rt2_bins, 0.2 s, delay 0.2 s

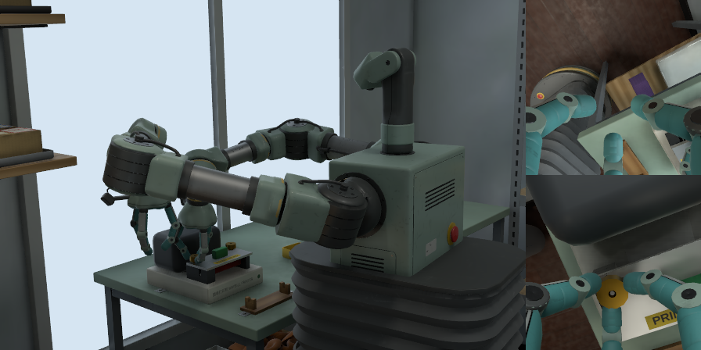R 571 8 104, 19 -9 -98, -82 -56 -10, 22, tips 0 -21 146, 17 8 146, -16 7 145. L 510 216 196, 0 0 -100, 99 -11 0, 36, tips 0 26 147, 22 -13 146, -22 -13 147. Base. Camera -575 1279 658, 58 -79 -20, -81 -59 -3

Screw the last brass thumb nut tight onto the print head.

0 128 128 128 144 131 48 242 128 128 128 129 129 129 128 128 128 128 128 128 128 128 128 191 128 128 128 128 128 128 128 128 128 128 128 128
